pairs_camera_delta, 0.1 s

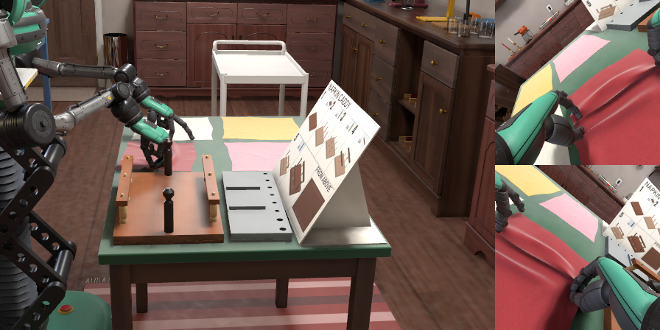R -252 -5 1828, -5 92 38, 100 3 6, 0, tips 14 37 124, 21 48 122, 4 54 123, -10 38 59, -21 37 55. L -261 -75 2017, -3 95 30, -100 -1 -6, 51, tips 12 -37 124, 20 -66 126, 4 -140 114, -10 -38 58, -21 -37 55. Base. Camera 1406, 3 -94 -34

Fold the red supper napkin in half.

R: position x=+0 y=+2 z=+1 rotation rx=-0.1 ry=+0.0 rz=+0.2 grip=+3 thumb thumb_x=-1 thumb_y=+0 thumb_z=+0 index index_x=+0 index_y=+0 index_z=+0 middle middle_x=+0 middle_y=+10 middle_z=+2 ring ring_x=+0 ring_y=+0 ring_z=+0 little little_x=+1 little_y=+0 little_z=+0 | L: position x=+1 y=+3 z=+2 rotation rx=+0.1 ry=-0.2 rz=+0.3 grip=+7 thumb thumb_x=+0 thumb_y=+0 thumb_z=+0 index index_x=+1 index_y=-14 index_z=+1 middle middle_x=+0 middle_y=+0 middle_z=+0 ring ring_x=+0 ring_y=+0 ring_z=+1 little little_x=+1 little_y=+0 little_z=+0
